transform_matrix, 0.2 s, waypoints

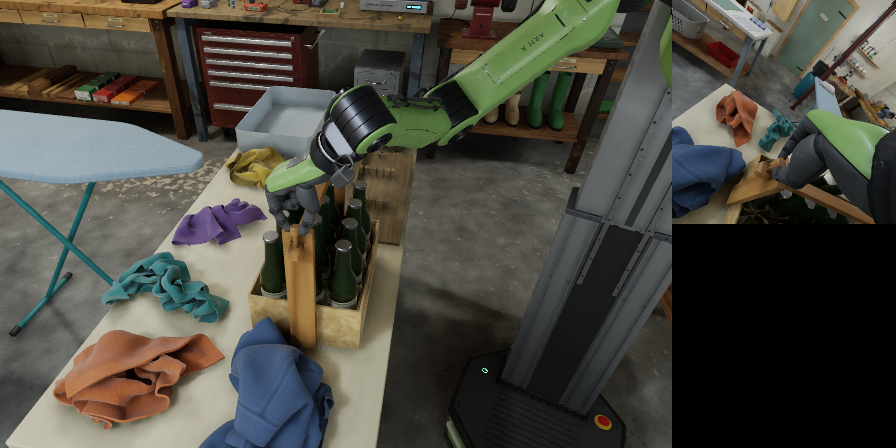R 510 -515 322, -5 -1 -100, 20 -98 0, 5, tips 16 32 124, 16 58 126, 6 45 63, -11 43 56. Base. Camera 976 -176 773, -69 -39 -61, -50 87 1
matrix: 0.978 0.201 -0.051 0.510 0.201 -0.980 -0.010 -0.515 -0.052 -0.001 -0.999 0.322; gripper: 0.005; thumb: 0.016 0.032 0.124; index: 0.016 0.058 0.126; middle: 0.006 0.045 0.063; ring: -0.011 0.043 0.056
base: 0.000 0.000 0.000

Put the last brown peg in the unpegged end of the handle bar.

matrix: 0.976 0.210 -0.051 0.510 0.210 -0.978 -0.010 -0.514 -0.052 -0.001 -0.999 0.316; gripper: 0.000; thumb: 0.017 0.043 0.121; index: 0.018 0.046 0.122; ring: -0.010 0.043 0.056
